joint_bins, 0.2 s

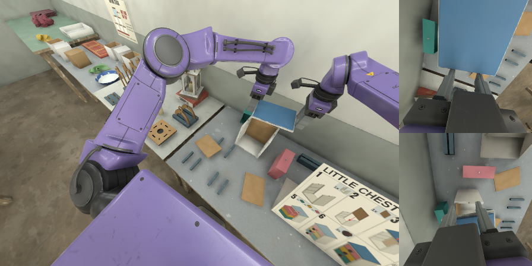R joints 115 13 62 59 89 103 -89, 615 -101 288, 1 -1 -100, -100 -8 -1, 44. L joints 124 9 48 64 -17 -94 -19, 599 88 289, 1 1 -100, -100 -8 -1, 45. Torso joints 743. Base. Camera 109 40 688, 48 32 -81, 55 -83 0

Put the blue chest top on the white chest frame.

116 130 130 139 126 111 166 118 111 128 127 120 115 139 99 120 128 128 128 128
